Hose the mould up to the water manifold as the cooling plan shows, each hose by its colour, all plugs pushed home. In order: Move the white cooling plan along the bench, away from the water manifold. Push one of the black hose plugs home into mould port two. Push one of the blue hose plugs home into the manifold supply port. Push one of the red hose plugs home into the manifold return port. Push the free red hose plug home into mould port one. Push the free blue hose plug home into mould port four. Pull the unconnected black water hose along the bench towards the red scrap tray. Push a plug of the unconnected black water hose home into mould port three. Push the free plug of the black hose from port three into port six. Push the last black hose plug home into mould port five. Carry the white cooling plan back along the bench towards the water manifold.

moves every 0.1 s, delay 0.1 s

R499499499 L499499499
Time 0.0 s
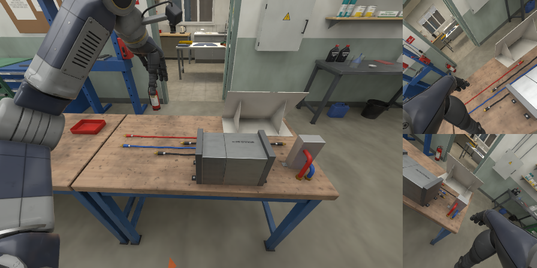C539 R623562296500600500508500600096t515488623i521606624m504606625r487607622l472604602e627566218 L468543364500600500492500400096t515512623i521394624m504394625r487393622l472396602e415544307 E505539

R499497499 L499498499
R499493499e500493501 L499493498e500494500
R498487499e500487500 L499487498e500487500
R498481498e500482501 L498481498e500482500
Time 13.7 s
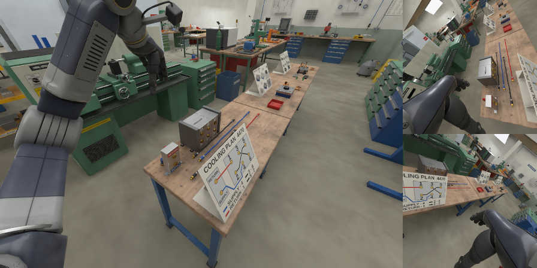C539 R623562297500600500508500600096t515488623i521606624m504606625r487607622l472604602e627567219 L468543364500600500492500400096t515512623i521394624m504394625r487393622l472396602e421550312 E505539

B519435568
B518435568
B517435567
B517436566
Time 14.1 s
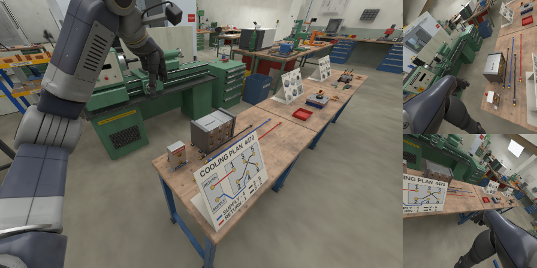C539 R623562297500600500508500600096t515488623i521606624m504606625r487607622l472604602e627567218 L468543364500600500492500400096t515512623i521394624m504394625r487393622l472396602e420550311 E505539

B517438565
B517439564
B517440562
B516441560
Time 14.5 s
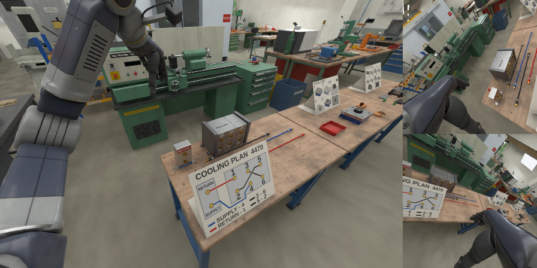C539 R623562297500600500508500600096t515488623i521606624m504606625r487607622l472604602e626567219 L468543364500600500492500400096t515512623i521394624m504394625r487393622l472396602e420550312 E505539

B515443559
B514445557
B514447555
B514449553
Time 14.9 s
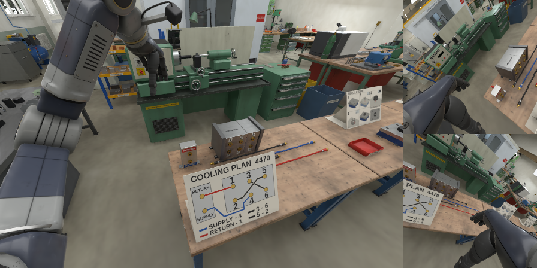C539 R623562296500600499508501600096t515488623i521606624m504606625r487607622l472604602e626566218 L468543364500600500492500400096t515512623i521394624m504394625r487393622l472396602e420550311 E505539

B513451551
B512454548
B511456545
B510458543
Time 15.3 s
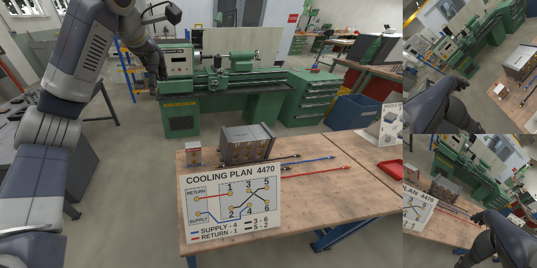C539 R623562296500600500508500600096t515488623i521606624m504606625r487607622l472604602e626566218 L468543364500600500492500400096t515512623i521394624m504394625r487393622l472396602e420550311 E505539

B510461540
B509464537
B508467534
B507470531
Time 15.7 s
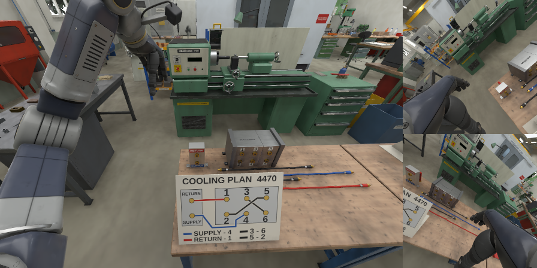C539 R623562296500600500508500600096t515488623i521606624m504606625r487607622l472604602e626567218 L468543363500600500492500400096t515512623i521394624m504394625r487393622l472396602e420550311 E505539

B506473528
B506476525
B505480521
B504483517
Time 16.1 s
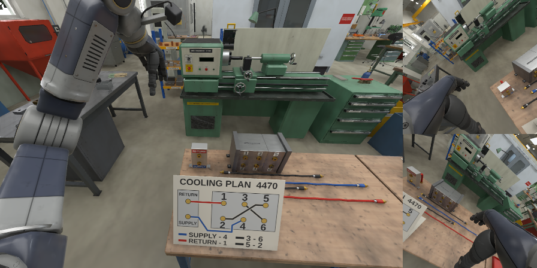C539 R623562296500600500508500600096t515488623i521606624m504606625r487607622l472604602e626566218 L468543363500600500492500400096t515512623i521394624m504394625r487393622l472396602e420550311 E505539

B503486514
B502489511
B501493508
B501496504
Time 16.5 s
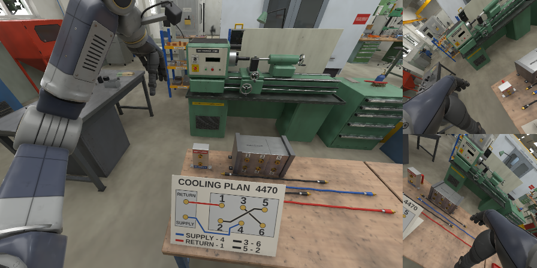C539 R623562296500600500508501600096t515488623i521606624m504606625r487607622l472604602e626566218 L468543363500600500492500400096t515512623i521394624m504394625r487393622l472396602e420550311 E505539

hold
hold
hold
hold
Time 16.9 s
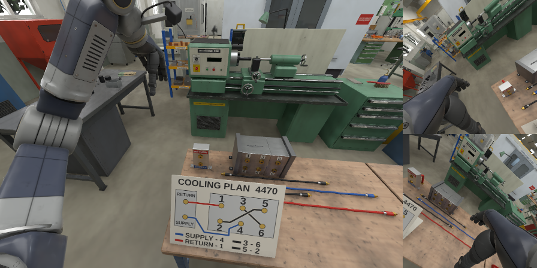C539 R623562296500600500508500600096t515488623i521606624m504606625r487607622l472604602e627567218 L468543363500600500492500400096t515512623i521394624m504394625r487393622l472396602e420550311 E505539

hold
E500502
E497519
E492547
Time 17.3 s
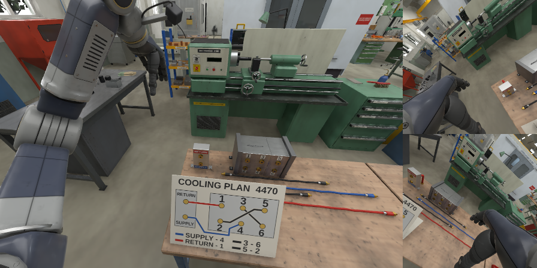C539 R623562296500600500508500600096t515488623i521606624m504606625r487607622l472604602e627567218 L468543363500600500492500400096t515512623i521394624m504394625r487393622l472396602e421549311 E505539

E487577
E485592
E486587
E490560
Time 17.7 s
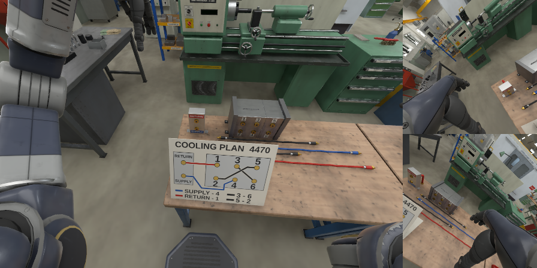C554 R620556304500600500504500600096t515488623i521606624m504606625r487607622l472604602e627561226 L462537365500600500496500400096t515512623i521394624m504394625r487393622l472396602e417544311 E502554

hold
hold
hold
hold
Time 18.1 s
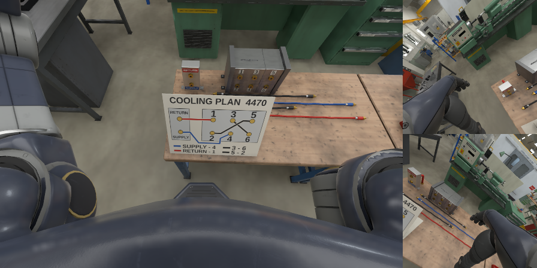C566 R618552312500600500501500600096t515488623i521606624m504606625r487607622l472604602e627557234 L458533367500600500500500400096t515512623i521394624m504394625r487393622l472396602e414540311 E500566

hold
hold
R495505501499501502500t500502501i500498501m500498500r500498500l500498501 L498507496499499498500t500498501i500502501m500502500r500503500l500502501e493503497
R491511503499502504500t500510501i500490501m500489500r500489500l500492504 L498515493499499496500t500490501i500510501m500511500r500511500l500508504e486507494
R486518506498503507500t500511501i500489501m500488500r500488500l500492504 L498525491498498493500t500489501i500511501m500512500r500512500l500508504e480513491
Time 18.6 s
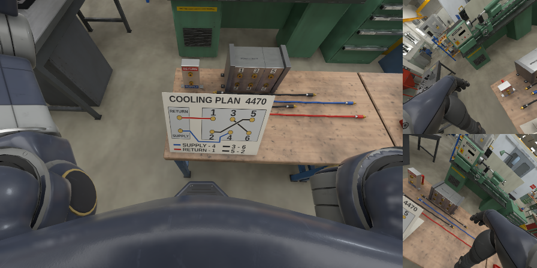C566 R616554313498600499502501600096t515490624i521604625m504605625r487605622l472603603e627558234 L458536366501600499501499400096t515510624i521396625m504395625r488396622l472397603e413540311 E500566

R481525508497504509500t500513500i500488500m500488500r500489500 L498533488496497490500t500487500i500512500m500512500r500512500e475517487
R477533510496504511500t500512500i500489500m500488500r500488500l501494503 L497542485496496488500t500488500i500511500m500512500r500512500l501506503e469522481
R474539512496505514500t500513500i500489500m500488500r500488500l501487503 L497551482495495486500t500488500i500511500m500512500r500512500l501513503e468532478
R471543514495507516500t500514500i500489500m500488500r500488500l500482502 L498557479494494483500t500486500i500511500m500512500r500512500l500518502e473549477
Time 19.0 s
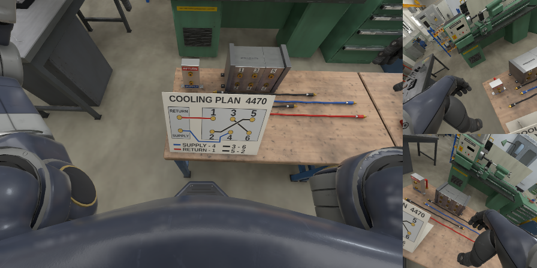C566 R608566317483598494507507600066t515506624i521587626m504588625r488588622l472593608e627564236 L458551361516599495505494400066t515494624i521413626m504413625r488413622l472407608e402547305 E500566

R469547516495508517500t500512500i500489500m500488500r500488500l500486501 L498561478493494482500t500488500i500511500m500512500r500512500l500514501e482562476
R469549516495507517500t500510500i500488500m500488500r500488500l500489500 L498563479493494482500t500490500i500512500m500512500r500512500l500511500e488567471
R468548515494507518500t500502500i500497500m500499500r500494500l500497500 L498562479494494482500t500492500i500505500m500505500r500505500l500504500e493567463
R468548515494508518500t501519496i500489498m500495499r500496500l500497500 L498563478494494483500t500498500i500505500m500504500r500504500l500503500e499568456
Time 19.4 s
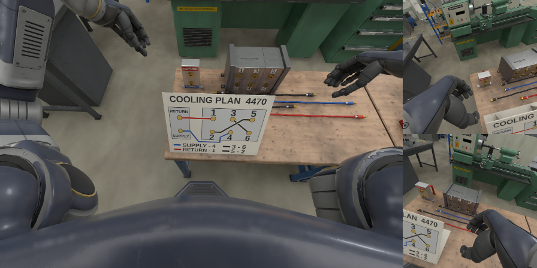C566 R596585323460591490514516598039t515520624i521574626m504574625r488574622l473575610e623580240 L459575353539591489510483402040t515481624i521426626m504426625r488426622l473425610e393573293 E500566

R469548515495508517500t500503500i500497500m500497500 L499562477493495483500t500497500e509567452
R472545513495507515500t500504499i500496499m500497499l500498500 L499558479494495484500t500494499i500506499m500503499e520563452
R475540512496506514500t502517494i500489497m500493498 L499551482495495486500t500498500i500501500m500501500l500501500
R479533510497505511500t500497501i500501500m500499500 L500542485496496489500
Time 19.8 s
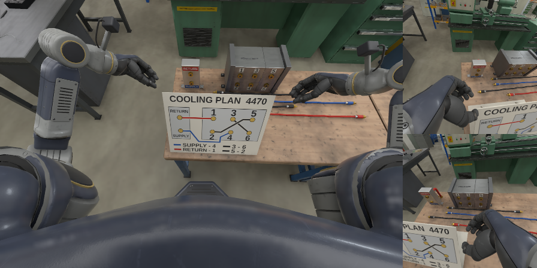C566 R580607331435575488518531593025t515529623i521567625m504570625r488570622l472572609e616595242 L459604343564575485513470405027t515474624i521432625m504431625r488430622l472428610e397602273 E500566

R483526507497504509500 L500534488497497491500
R488518505498503506500i500507502 L500524491497498494500t500501500
R492512503499502504500 L500516493498499496500t500501500
R496506501 L499508496
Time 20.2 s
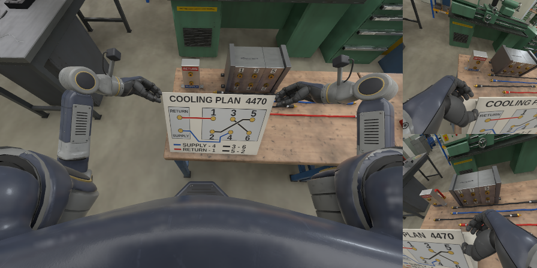C566 R573617334425566489519536591028t515526624i521569625m504569625r488570622l472572609e609604243 L460617339574566484512464408029t515475624i521431626m504431625r488430622l472428609e407616259 E500566

Rt500499500
hold
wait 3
R500499498
R500498498 L499499498
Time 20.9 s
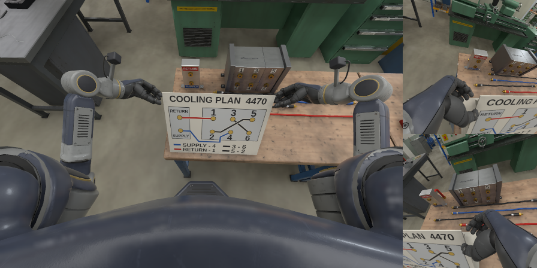C566 R572618335425565490519537591029t515525624i521569625m504569625r488570622l472572609e608605243 L459618339574565484512464408030t515476624i521431626m504431625r488430622l472428609e408617257 E500566

hold
hold
hold
R495503497 L505503497
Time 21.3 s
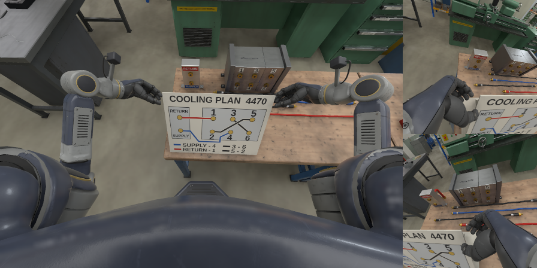C566 R572618334425565490519537591029t515525624i521569625m504569625r488570622l472572609e608605243 L459618338574565484512464408030t515476624i521431626m504431625r488430622l472428609e408617257 E500566

R490507495 L510507495
R486510493e493507493 L515509493
R483512493e491508492 L516510492
R484511493e490509494 L516511492
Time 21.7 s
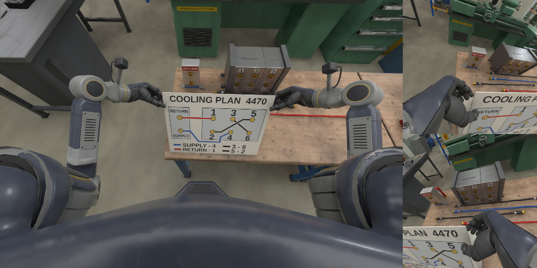C566 R568621332425565490519537591029t515525624i521569625m504569625r488570622l472572609e606608241 L464621336574565484512464408030t515476624i521431626m504431625r488430622l472428609e411619255 E500566

R486509494t500504500i500496500m500497500r500495500l500496500e491508495 L513510493499500500500t500496500i500505500m500504500r500504500l500504500
R490507495t500505500i500495500m500496500l500495500 L510507495t500496499i500503499m500501499r500505500l500505500
R493505497t500501500i500499500m500501500 L507504496t501486497i500508498m500504499
R496502498t501509498i500496499m500498500 L503502497t500498500i500502500m500501500
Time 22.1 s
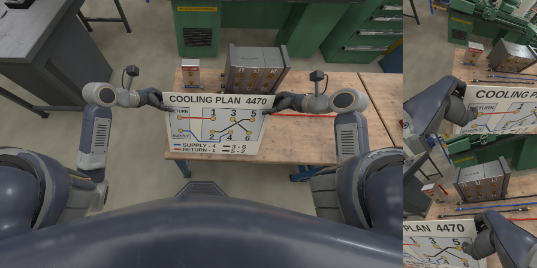C566 R563625331425565490519537591022t515528624i521565625m504566625r488566622l472568609e602611239 L470625334574565484512463408023t515472624i521435625m504433625r488434622l472432610e416622252 E500566

Rt500501500i500499500 Lt501490498i500506499m500504500
Rt500507498i500496499 Lt499504502i500498501m500501501
Rt499499501i500498500m500498500r500496500l500496500 Lt500497500i500502500m500501500r500505500l500505500
Rt500502501i500496500m500496500r500495500l500494500 Lt499503501i500500501m500503500r500503500l500504500
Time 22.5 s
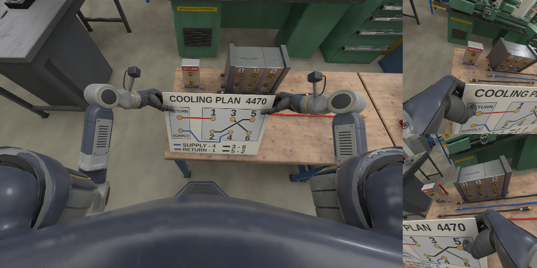C566 R562626331425565490519537591017t515532624i521563625m504565625r488565622l472567609e601611238 L470625334574565484512463408012t516465623i521439624m504436625r488435622l472433610e417623252 E500566

Rm500496500r500495500l500494500 Lt500497500i500504500m500505500r500505500l500506500
Rt500504500i500496500m500496500r500494500l500494500 Lt500498501i500504500r500505500l500506500
Rt500505500i500496500m500496500r500495500l500494500 Li500505500m500505500r500505500l500506500
Rt500505500i500496500m500496500r500494500l500494500 Lt500497500i500504500m500505500r500505500l500506500
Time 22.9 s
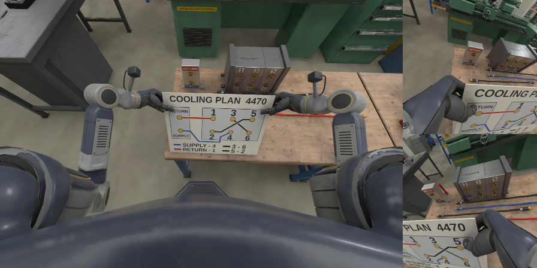C566 R562626331425565490519537591009t515535624i521558625m504560625r488558622l472559610e601611238 L470625334574565484512463408008t515464624i521442625m504440625r488442622l472441610e417623252 E500566

Rt500499500i500496500m500495500r500494500l500495500 Lt500495500i500505500m500505500r500505500l500505500
Ri500496500m500495500 Lt500495500i500505500m500505500r500505500
Ri500496500m500495500r500499499 Lt500501500i500504500m500505500
R499500499t500503499i500499500m500500499r500498499 Lt501488495i500505497m500502498r500503499l501502500
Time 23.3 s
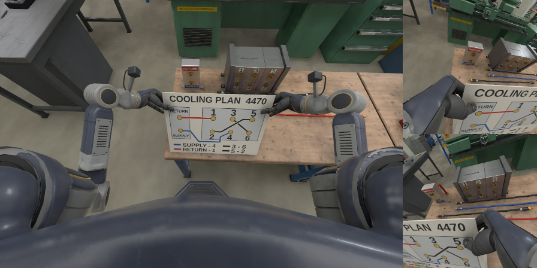C566 R562626331425565490519537591003t515535625i521553625m504554625r487552622l472553610e601611238 L470625334574565484512463408001t515463625i521447626m504446626r487447622l472447610e417622252 E500566

Rt501515495i499495497m500498498r500497499 Lt502476489i499510495m500504497r501504498
Rt503526490i499489495m500495497r501497499l501498500 Lt504468484i499513493m500505496r501505498
Rt504531486i499486493m500493497r501495498 Lt503471486
Rt503529487r501494497 Li498514493m501507496r501506497
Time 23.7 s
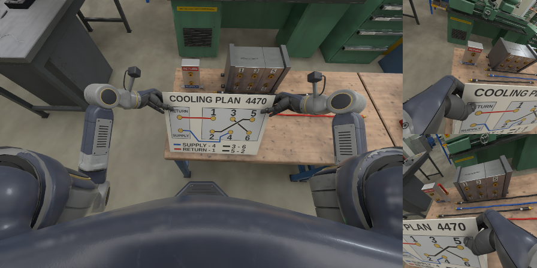C566 R562626330425565490519537591000t515539624i521552625m504552624r487553622l472552610e601611238 L470626334574565484512463408000t516460624i522448625m504447625r487447622l473449610e417623252 E500566

Ri499485493m501493497 Lm501507497
Rt503527487
hold
Rt502528486
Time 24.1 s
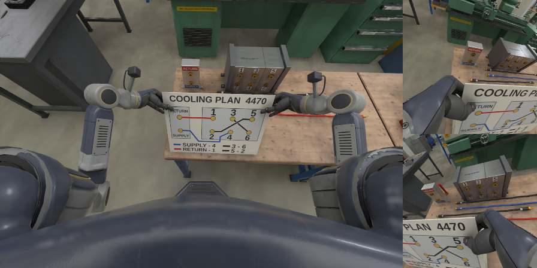C566 R562626331425565489519537591000t517539624i528551624m504552624r487552622l473551610e601611238 L470625334574565484512463408000t515460624i519448625m504447625r488447622l473449610e417623252 E500566

hold
R499496499 L499497499
R500493499 L499494499
R500489499t502528486i492485492 L500490499e490495506
R500486498 L499486499
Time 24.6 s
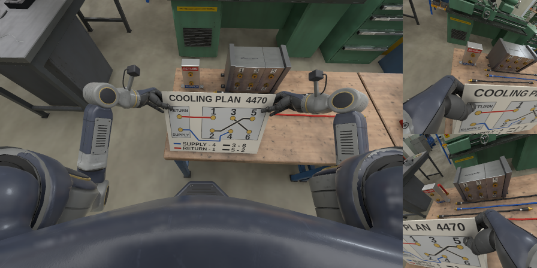C566 R562625331425565489519537591000t516539624i527551624m504552624r487552622l473551610e602611239 L470624334574565484512463408000t515460624i519448624m504447625r488447622l473449610e417622252 E500566

R500482498 L499482499
R500480499 L499480499
R500483499 L499483499
R500487499 L499488499
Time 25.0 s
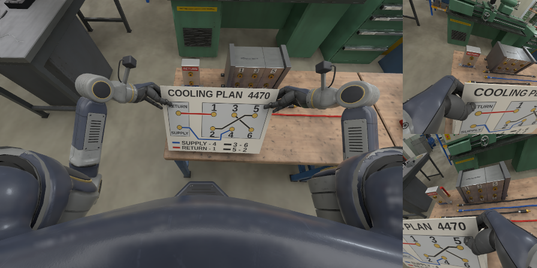C566 R562617330425565490519537591000t515540623i522552625m504552625r487552622l473551610e604609241 L470617334574565484512463408000t515460623i519447625m504447625r488447622l473449610e412619257 E500566

R500493499 L499493499
hold
hold
hold
Rt504527488i498484493m501492496r501493497 B500499500
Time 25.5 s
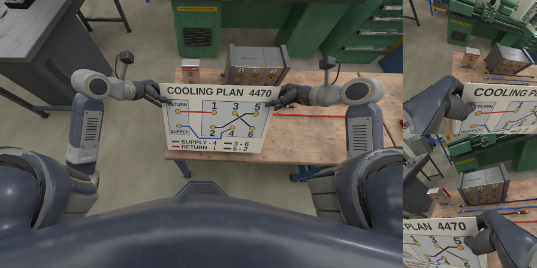C566 R562614330425565490519537591000t515540623i522552625m504552625r487552622l473551610e606607242 L470614334574565484512463408000t515460623i519447625m504447625r488447622l473449610e410618259 E500566

B502494500
B504488500
Rt504527487i502486493r502493497 B505481499
Lt504474487i500516493 B507475499
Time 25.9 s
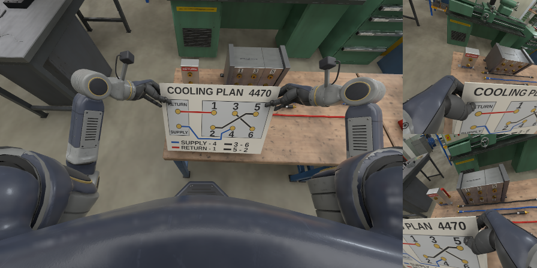C566 R562614331425565490519536591000t516540624i517552625m505552625r487551622l473551610e607607242 L471614334575564484512463408000t515459623i519447625m504447625r488447622l473449610e412618259 E500566

B509469499
Rt502527487i497484492r501494497 B511463499
B512458498
B513454498
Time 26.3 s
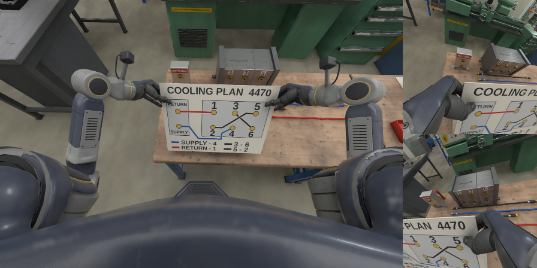C566 R562614331425565490519537591000t517540624i521552625m505552625r488551622l473551610e606607242 L471614334575565484512463408000t515459623i517447625m504447625r488447622l473449610e411618259 E500566

Ri503486494 Lt503474488i503517492 B514449498
B516445498
R502499498500501500500 B517441498
Li500516493 B517438498
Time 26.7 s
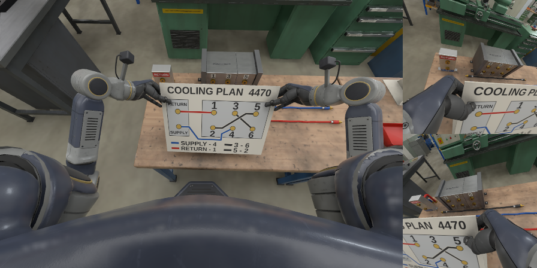C566 R562614331425565490519536591000t516540624i519553625m505552625r487551622l473551610e606607242 L470614334575565484512463408000t516459623i520447625m504447625r488448622l473449610e411618259 E500566

Rt501526487i500485493m499492495 B518436498
B519434498
L500499498i497514494 B519433497
B519432497
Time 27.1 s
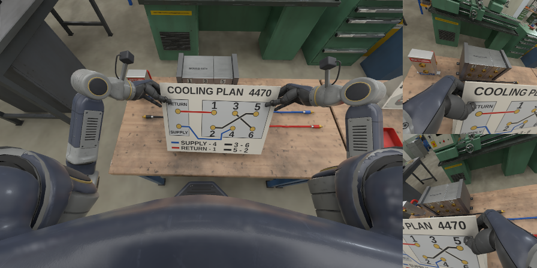C566 R562614330425565490519536591000t516540624i518553625m503552624r487552622l473551610e606607242 L470614334574565484512463408000t516459624i524447625m504447625r488448622l473449610e410618259 E500566

B519433498
Lt502475488i497516493m500507496 B519433498
R500499499 B519434497
B519436497
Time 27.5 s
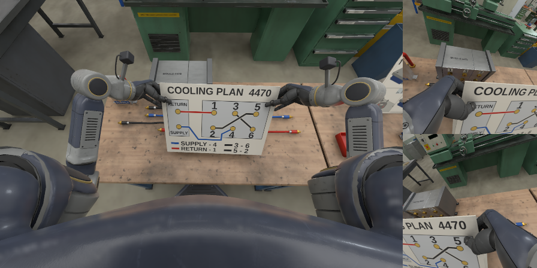C566 R562614330425565490519537591000t515540623i518553625m503552624r487552622l473551610e605607241 L470614334574565484512463408000t516459623i521446625m504447625r488447622l473449610e410618258 E500566

Li501517491r501506497 B518439498
B516442498
B515445498
Rt501525488i502484493 Li503518492 B514449498
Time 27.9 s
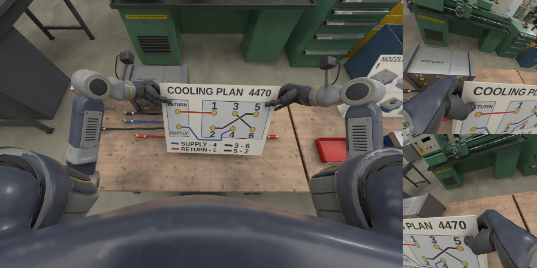C566 R562615330425565490519537591000t516540623i518553625m503552624r487551622l473551610e605607241 L470614334574565484512463408000t515459623i516447625m503447625r488448622l473449610e410618258 E500566

B513454499
B512459499
Li499516493 B511464499
B509470499
